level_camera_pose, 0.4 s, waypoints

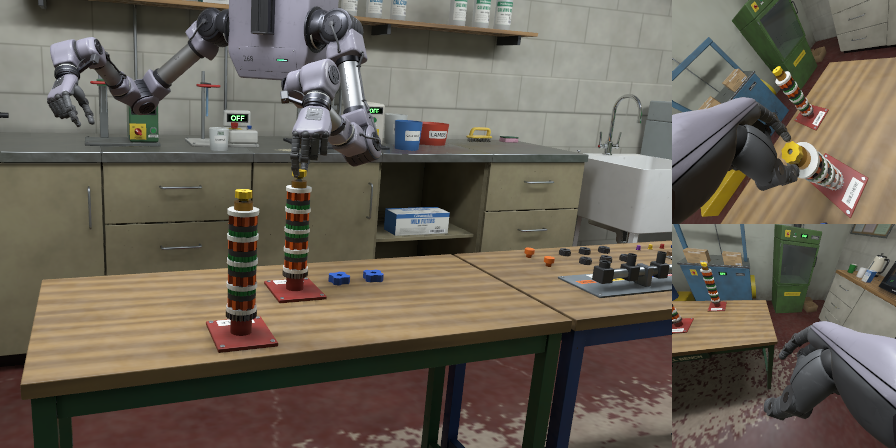R -678 170 1698, 45 89 -4, -18 5 -98, 40, tips 15 9 124, 24 84 126, 5 43 74, -11 40 66, -27 38 59. L -62 211 1337, -1 100 -1, 12 1 99, 21, tips 15 -21 124, 23 -72 126, 5 -44 72, -11 -40 64, -27 -37 58. Base. Camera 493, 1 24 97, 100 -6 0
R331543674545589496482505402040t500500500i500500500m500500500r500500500l500500500 L484553584499600499512501599021t500500500i500500500m500500500r500500500l500500500 B500500500

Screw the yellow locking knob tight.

R331543674545589496483505402039i499500500m500500499 L484553585500600500439500579022t500501500i501500499m500500502r500500502l500500501
